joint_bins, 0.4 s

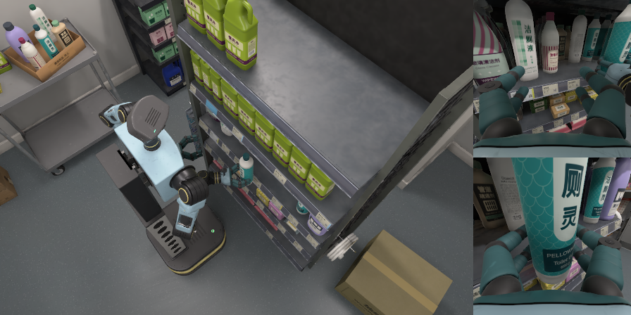R joints -26 5 -37 100 74 72 14, 378 -181 68, 83 -55 0, -55 -83 0, 55, tips 19 -36 131, 19 35 131, -19 35 131, -19 -35 131. L joints -23 52 -67 124 73 60 25, 273 98 106, 94 -33 0, -33 -94 0, 80, tips 19 48 131, 19 -48 131, -19 -48 131, -19 48 131. Torso joints 734. Base. Camera -97 -771 1655, 28 39 -88, 78 -62 -3

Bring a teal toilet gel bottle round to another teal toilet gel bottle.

161 130 156 112 153 98 121 91 128 128 128 128 128 128 128 128 128 128 128 128 128 128 128 128 128 128 128 183 128 128 128 128 128 128 128 128 128 128 128 128 128 128 128 128
